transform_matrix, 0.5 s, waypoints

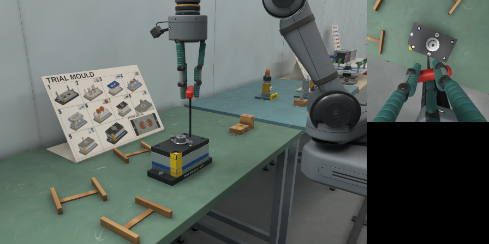R 435 291 245, 0 -1 -100, 90 -44 0, 30. Base. Camera -65 922 411, 60 -74 -30, -77 -63 -1
matrix: 0.438 0.899 0.001 0.435 0.899 -0.438 -0.008 0.291 -0.006 0.005 -1.000 0.245; gripper: 0.030
base: 0.000 0.000 0.000

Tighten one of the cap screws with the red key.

matrix: -0.585 0.811 -0.003 0.431 0.811 0.585 0.004 0.293 0.005 0.000 -1.000 0.246; gripper: 0.020
